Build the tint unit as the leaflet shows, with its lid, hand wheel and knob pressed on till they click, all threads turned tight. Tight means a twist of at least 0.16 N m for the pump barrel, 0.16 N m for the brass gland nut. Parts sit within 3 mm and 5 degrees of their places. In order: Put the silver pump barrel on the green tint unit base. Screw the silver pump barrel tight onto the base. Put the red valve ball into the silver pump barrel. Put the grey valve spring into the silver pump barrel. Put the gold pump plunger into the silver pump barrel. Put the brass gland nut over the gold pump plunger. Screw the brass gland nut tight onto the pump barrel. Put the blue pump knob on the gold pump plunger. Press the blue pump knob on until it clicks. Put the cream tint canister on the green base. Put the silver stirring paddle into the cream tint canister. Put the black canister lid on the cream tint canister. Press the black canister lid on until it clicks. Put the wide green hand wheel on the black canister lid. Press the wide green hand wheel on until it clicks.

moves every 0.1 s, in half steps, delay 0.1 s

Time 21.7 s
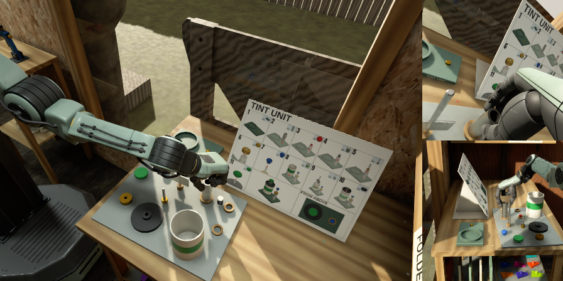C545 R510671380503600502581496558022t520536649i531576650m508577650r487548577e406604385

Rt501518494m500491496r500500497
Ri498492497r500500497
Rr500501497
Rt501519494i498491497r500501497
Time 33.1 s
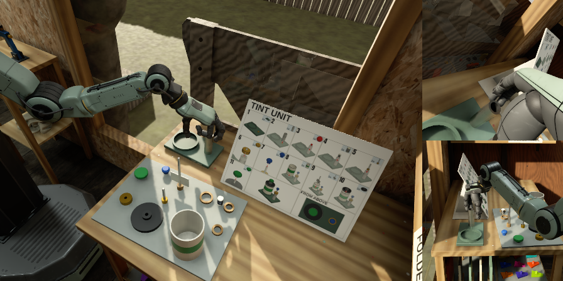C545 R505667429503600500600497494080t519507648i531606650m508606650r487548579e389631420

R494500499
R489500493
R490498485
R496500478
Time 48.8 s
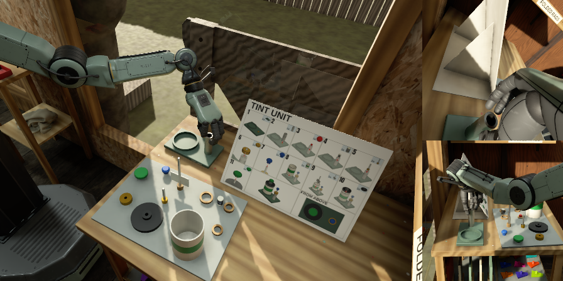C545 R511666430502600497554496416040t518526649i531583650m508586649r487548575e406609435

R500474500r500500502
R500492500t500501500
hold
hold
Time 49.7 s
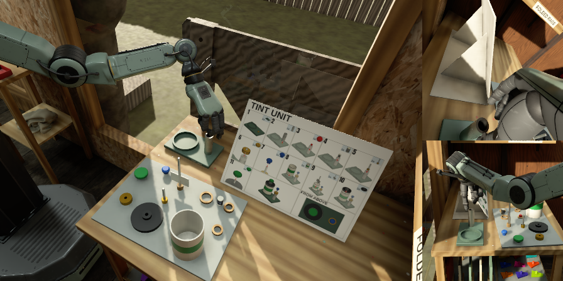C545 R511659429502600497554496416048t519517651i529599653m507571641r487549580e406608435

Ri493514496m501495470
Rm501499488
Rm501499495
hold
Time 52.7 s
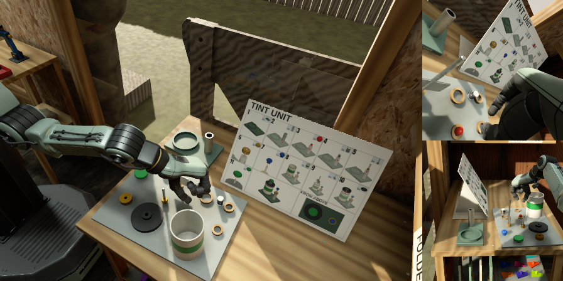C545 R501663363520595475590492544005t520539647i521574648m508552589r487548579e385629389

R498550498498488498500t500495501
R498522500
hold
hold
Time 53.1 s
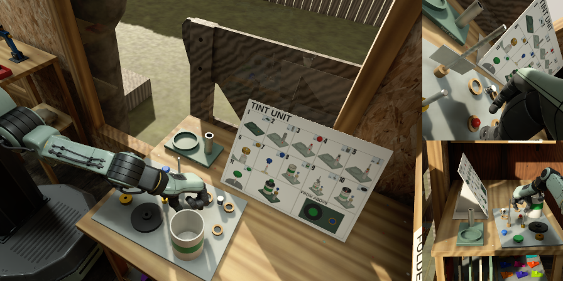C545 R500678361526594477581492558015t520532649i520580650m508552589r487548580e384630388

hold
R502518500500498500500
R502534498
R500536498
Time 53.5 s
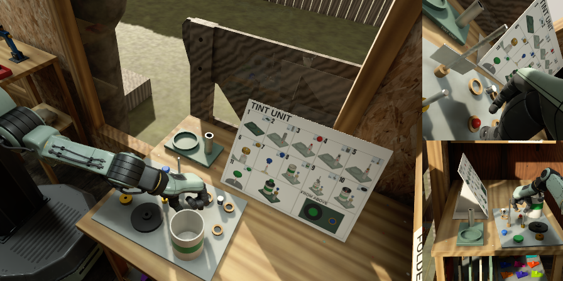C545 R500680361526594477581492558014t520533649i520580650m508552589r487548580e385629388

R500530500
R500516500
R500504500
hold
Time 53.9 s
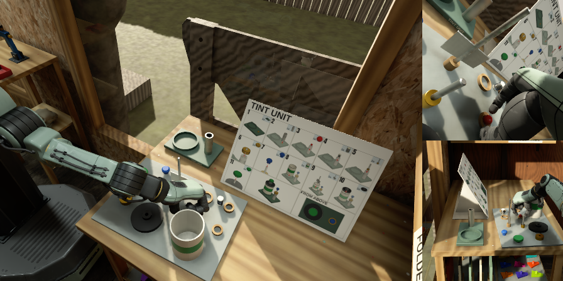C545 R500686361526594477581492558014t519533648i520580650m508552589r487548580e385629387

hold
Rt500503500i501495500
Rt500505500i501494500
Ri501493500
Rt500504500i500494500
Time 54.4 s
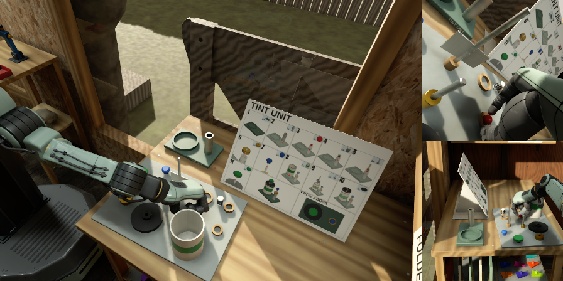C545 R500686361526594477581492558009t519536649i521575650m508552589r487548580e385629387

Rt500504500i500494500
Rt500504500i501493500
Rt501502499i501496498r500500499
Rt501504498i501494497m500500497r500500497
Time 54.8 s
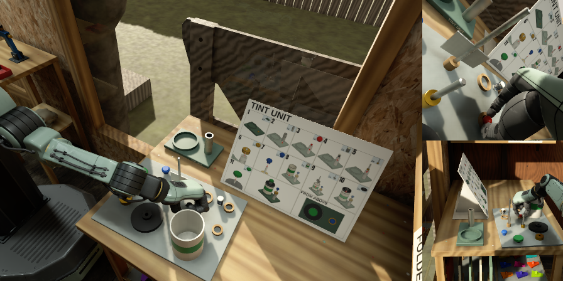C545 R500686361527594477581491558005t519538649i521571651m508552589r487548580e385629387

Rt501505498m500500496r500500496
Rm500500496r500500496
Rm500500496r500500496
hold
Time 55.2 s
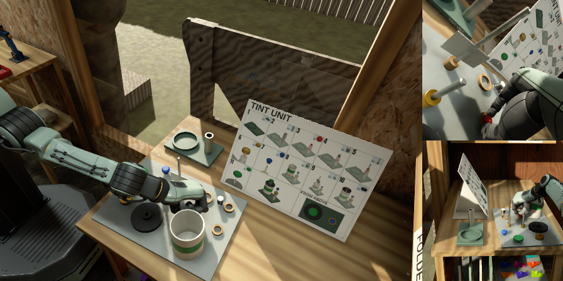C545 R500686361527594477581492558005t519538648i521570650m508552585r487548575e385629387

Ri501495499m500500496r500501497
R500486500
R500462500
R501434508500496500500
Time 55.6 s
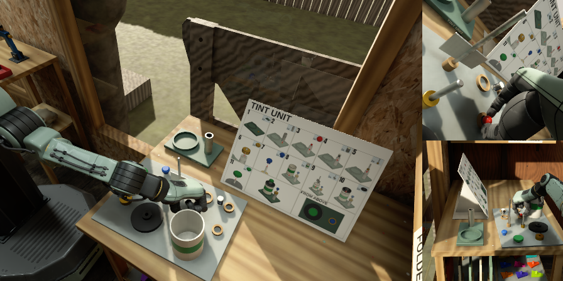C545 R500684361527594477581492558005t519538648i522570650m508553581r487549572e385629387

R502410522500492500500
R507406547500490500500
R511420577500486500500
R515440601500484502500
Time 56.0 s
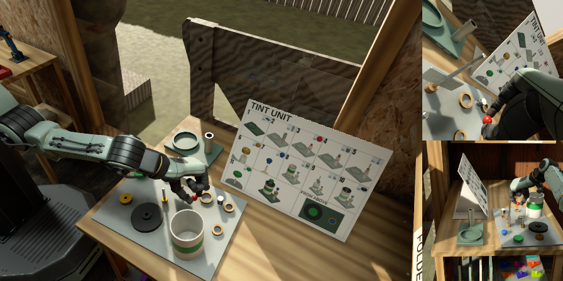C545 R501665369529593478577491563005t519538648i522570650m508552581r487549572e386629389

R519456613500484502500
R519470621500482500500
R518478623502482500500
R517486621502482500500
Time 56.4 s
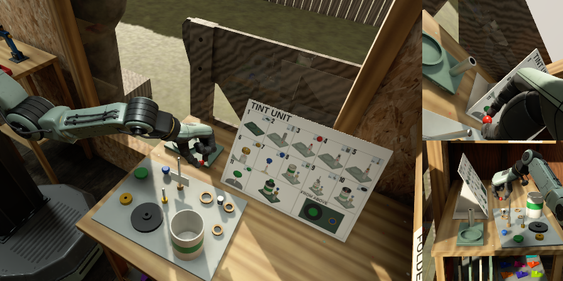C545 R505657391530593481569492572005t519538648i522570650m508552581r487549572e390628397

R517490621500484500500
R517498617500486500500
R516504607502488500500
R511516581502490500500
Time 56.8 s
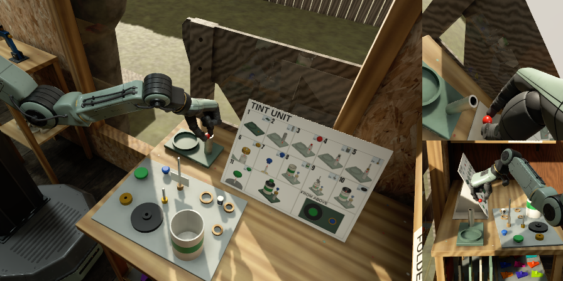C545 R509655418532593485560492580005t519538648i522570650m508552581r487549572e394626408

R507532545
R502530518
R500514504
hold
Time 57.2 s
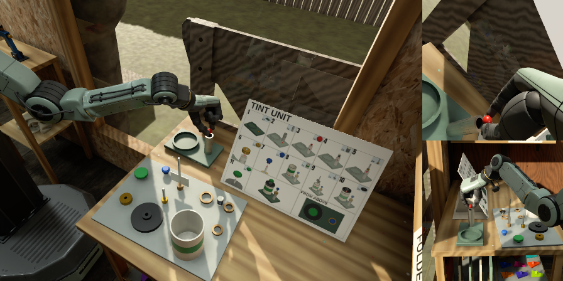C545 R511660431533594487556492582005t519538648i522570650m508552581r487549572e395625413

hold
R498508498
R498516496
R500512496
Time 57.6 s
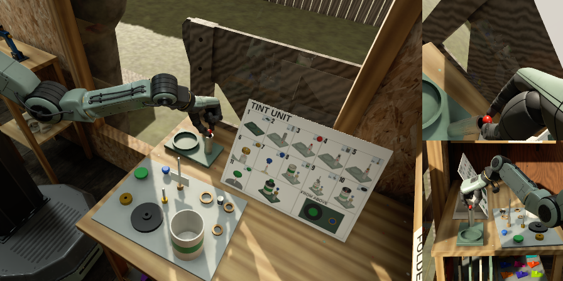C545 R511661430533594487556491582005t519538648i522570650m508552581r487549572e395625413

hold
R500500500
hold
Rt501504500i500496499r500501499
Rt500501500i500499500r500501500
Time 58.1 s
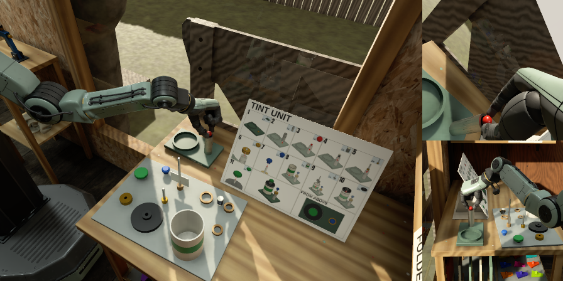C545 R511663430533594487556491582005t519538648i522570650m508552581r487549572e394626413

Rt500500499i500501500r500499500
Rt500499500r500499501
R500498500500498500500t500499500i500501500
Rt500499500i500501500
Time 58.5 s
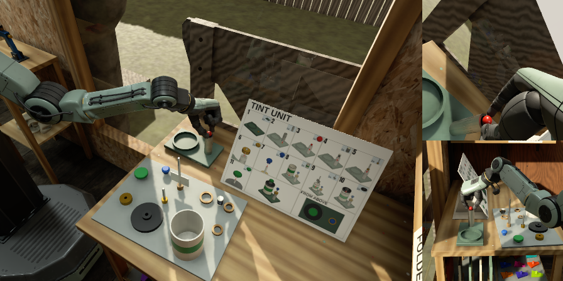C545 R511663430533594487556491582007t519536648i522571650m508552581r487549572e394626413

R500500500500500500500t500497500i500503500
Rt500494500i499508500m500500503r500500502
R500498498i499508499m500499504r500499505
R501480494t500498500m500498505r500499505
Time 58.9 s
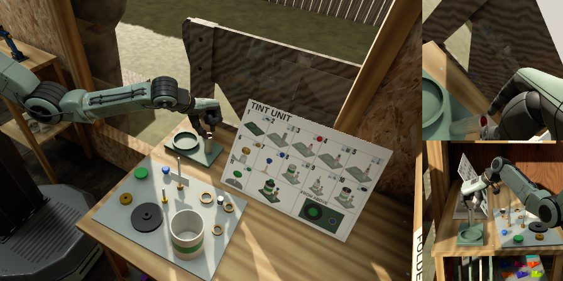C545 R511662430533594487556491582014t519532648i521577650m508552582r487549573e394626412

R502468484500502500500m500499504r500500504
R509480453500508500500t500501500r500500503
R515504420500512500500m500501502
R521520397500518500500m500501502
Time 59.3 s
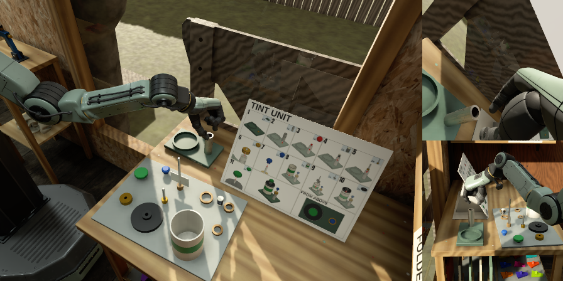C545 R512658423532594486559491580016t519531648i521581650m508551587r487548579e396624410

R523528385500522500500
R521532381500526500500m500501502
R521534383500526500500
R522536387500522498500
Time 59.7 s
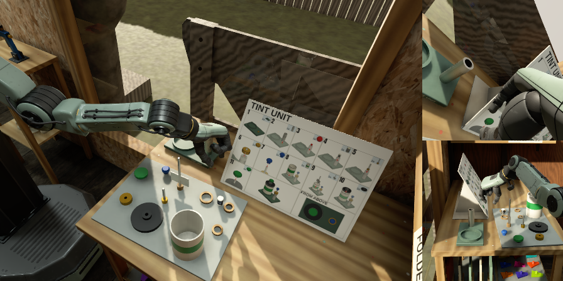C545 R517665397529594481572491569016t519531648i521581650m508552589r487548579e397621401

R521538397498520498500
R514538426498514498500
R508534459500508498500
R502522484
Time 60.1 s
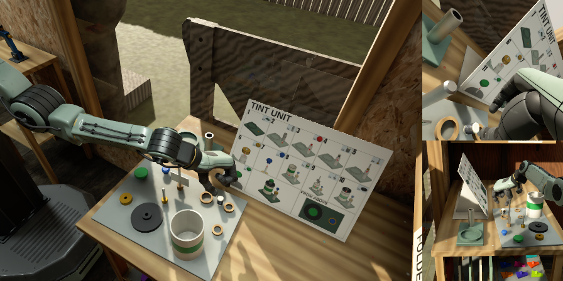C545 R520672378527594478580491559016t519531648i521581650m508552590r487548579e401615393

R502506496
R500500500498500500500
hold
hold
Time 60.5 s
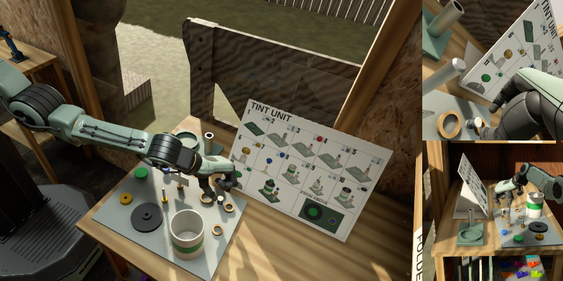C545 R521675376527594477581491558016t519531648i521581650m508552590r487548579e401614391

hold
R500518502
R502536500
R502538500
R500530500
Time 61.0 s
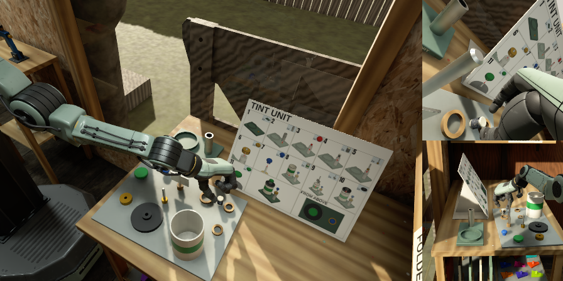C545 R521678376527594477581491558016t519531648i521581650m508552590r487548579e402612391

R500516500
hold
hold
hold
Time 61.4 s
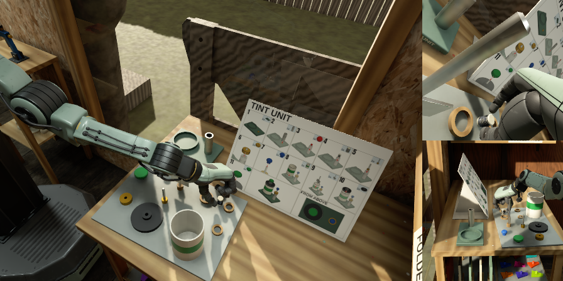C545 R521683376527594477581491558016t519531648i521581650m508552590r487548579e404610391

Rt500501500i499501500
Rt500504500i500497500
hold
Rt500504500
Rt500503500i500497500
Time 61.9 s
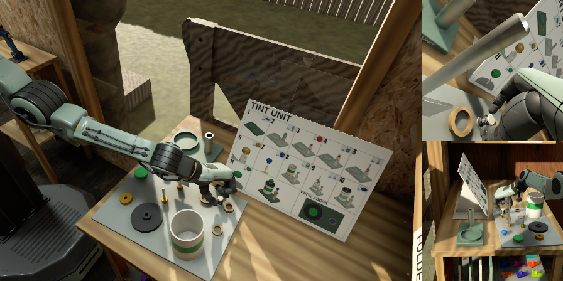C545 R521683376527594477581491558011t519535648i521578650m508552590r487548579e404611391

Rt500503500
Rt500503500i500497500
Rt500503500i500497500
Rt500503500i500497500
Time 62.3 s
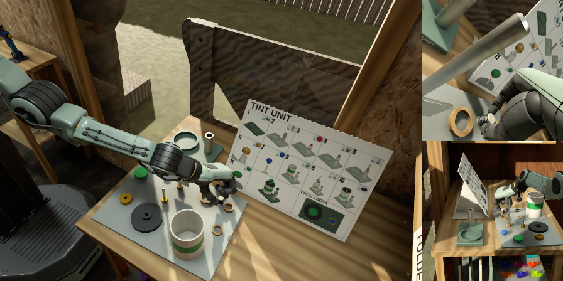C545 R521683376527594477581491558007t520538648i521576650m508552590r487548579e404611391

Rt500500499i500501500
Rt500504499i500497499m500500498r500500498
Rt501505499i501495499m500499496r500500496
Ri501495499
Ri501495499m500500496r500500496
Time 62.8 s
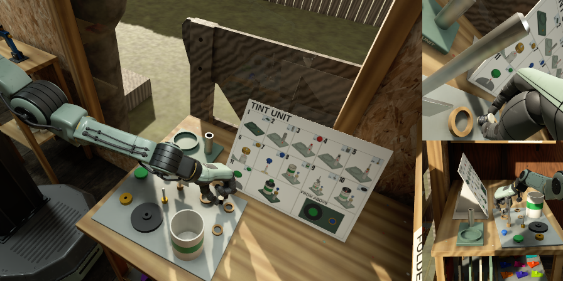C545 R521683376527594477581491558005t520540648i521575650m508553589r487548578e404611391

Rt500506499m500500496r500500497
Rm500500496r500500497
Ri500495499m500500496r500501497
R500498500
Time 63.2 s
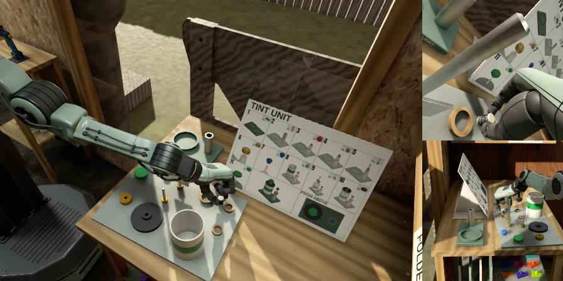C545 R521683376527594477581491558004t520540649i521574650m508552583r487548573e404611391

R500480502m500501497r500501498
R497460508500498500500
R491452531500494500500m500501498r500502499
R488452558500490500500
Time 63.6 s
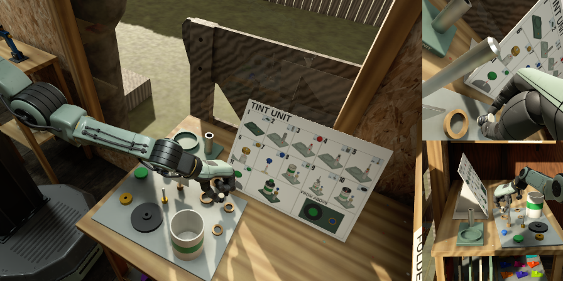C545 R521679377527594477580491559004t519540649i521574650m509553579r487550570e402613392

R485450582500486500500
R481448599500482500500
R479448605500478502500
R479450605500476502500
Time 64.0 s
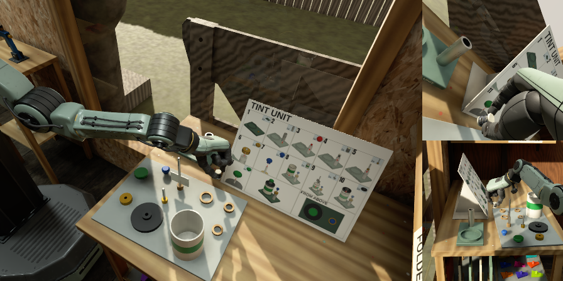C545 R517667394530593480574491567005t519540649i521574650m509554578r487551570e397621399

R479452605500478500500
R477458605500480500500
R481468597502482502500
R487482580502486502500
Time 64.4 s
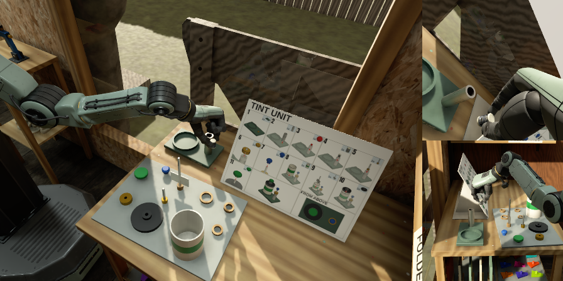C545 R513657417533593484562491578005t519540649i521574650m509554578r487551570e395624408

R492508551
R495526525500496500500
R499520510
R500506502502498500500
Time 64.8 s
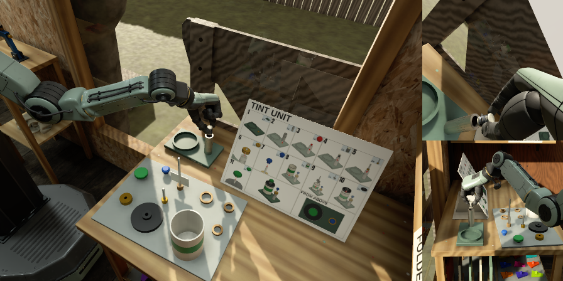C545 R510657429533593487557492582005t519540649i521574650m509554578r487551570e395625412

hold
hold
hold
R502502500499500508500
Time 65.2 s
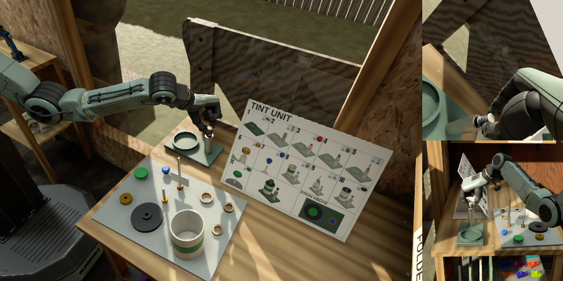C545 R510658430533593488556491582005t519540649i521574650m509554578r487551570e395625412

R504504500498500514500
R504502500497500510500t502505498
hold
hold
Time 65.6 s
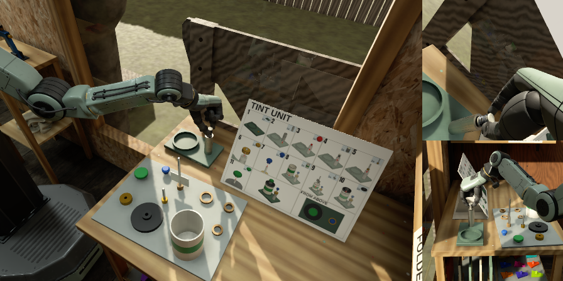C545 R511659430527595486556496583005t519540649i521574650m509554578r487551570e398622412

hold
R500498500
hold
R500500500
R500506500502500498500
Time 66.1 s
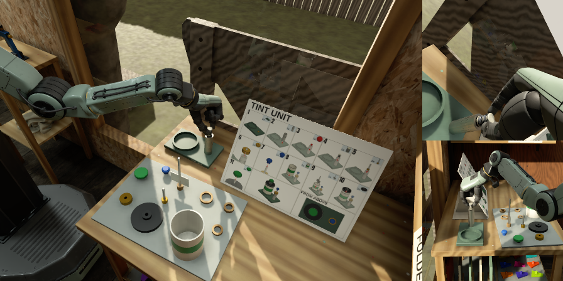C545 R511659430527595486556496583005t520540648i521574650m509554578r487551570e398622412

R502512498504500498500
R500510498502500498500
hold
hold
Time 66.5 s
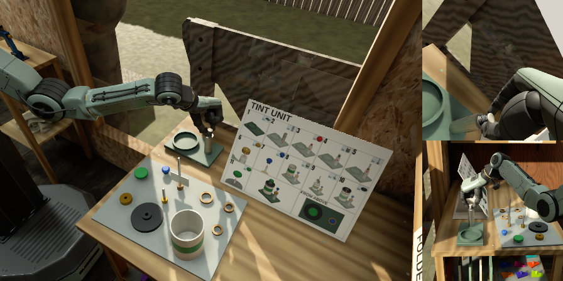C545 R511660429528595488556494583005t520540648i521574650m509554578r487551570e397623412

hold
R500508500
R500516500
R500512500
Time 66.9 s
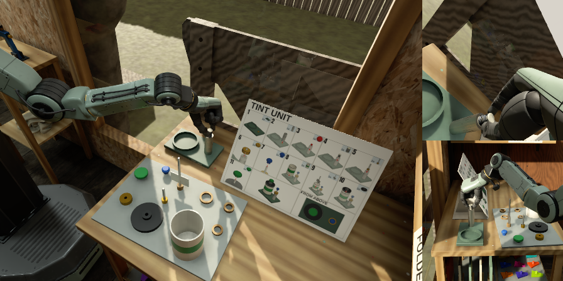C545 R511661430528595487556494583005t520540648i521574650m509554578r487551570e397623412

hold
hold
Rt500505499i501494498
hold
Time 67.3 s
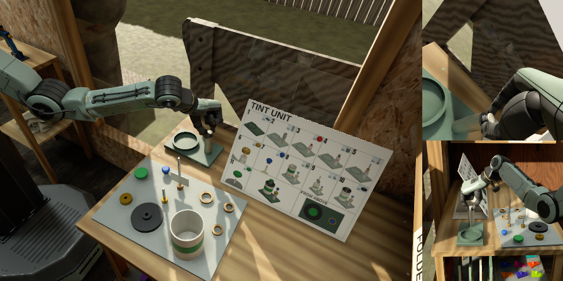C545 R511663430528595488556494583005t520540648i521574650m509554578r487551570e397623412

Rt500503499i501497499
Rt501501500i500501501
R500500500t501500500
Rt500499500i499501500
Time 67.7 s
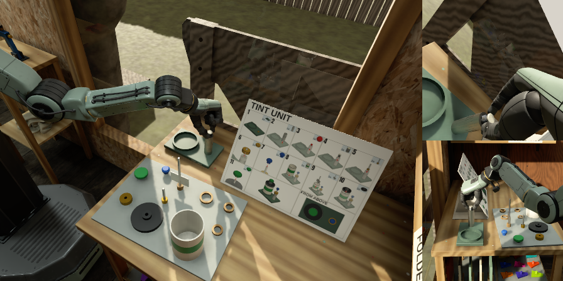C545 R511663430528595488556494583006t520539648i521575650m509554578r487551570e397623412

Ri500501499
Rt500499500
Rt500497500i499504500
Rt500496500m500500502r500499502
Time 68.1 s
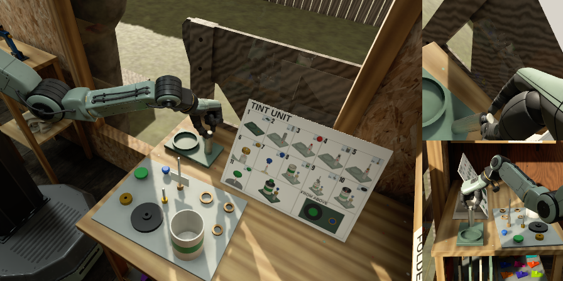C545 R511663430528595488556494583008t520538648i521576650m509553578r487551570e397623412

R500486500t499496500m500498505r500498506
R498462498i500501500m500497506r500499506
R490442483m500498505r500499506
R475432460t500499500m500500503r500499504
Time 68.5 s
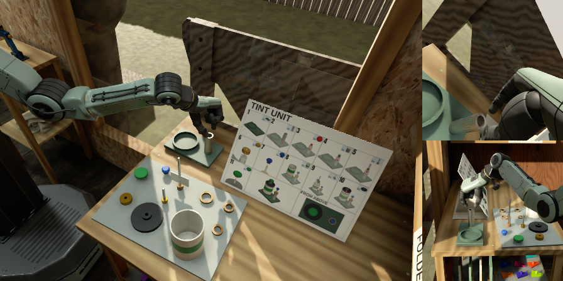C545 R511660430528595488556494583013t520534649i520580650m509552581r487550574e397623412

R458434434m499500503r500499503
R444448412502500498500
R437462400m500500503
R434472395500500500500m500501502
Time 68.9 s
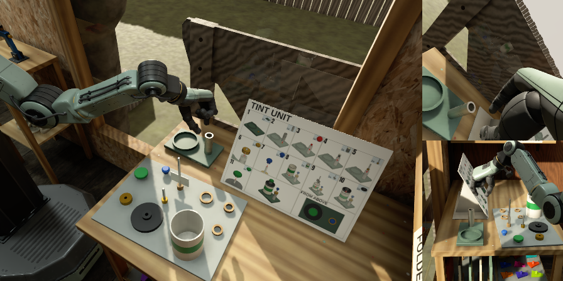C545 R502645416530595488556493582013t520533648i520580650m508550586r487548579e394626405

R434482393
R432494393500500500500m500501501
R436512396500500498500m500501502
R441538408
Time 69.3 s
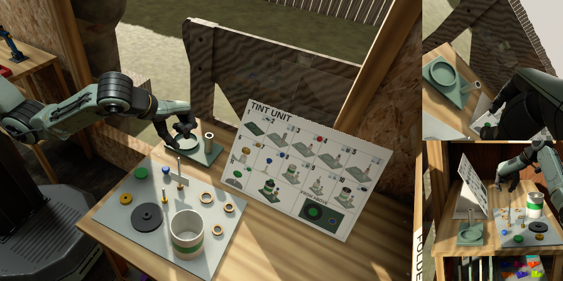C545 R488641393532594488556492582014t520533648i520580650m508551588r487548579e386631395

R456568430
R473596455500500500500
R485600477
R493580491498502500500
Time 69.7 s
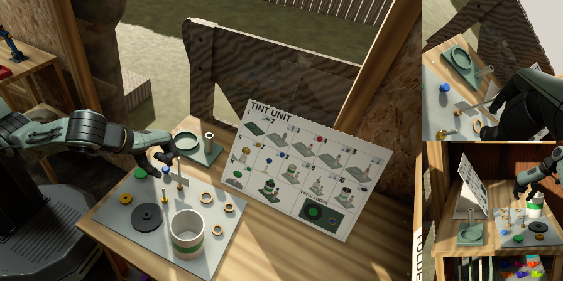C545 R478651378533594488556491583014t520533648i520580650m508552590r487548579e375637390

R498548498
R500520500
hold
hold
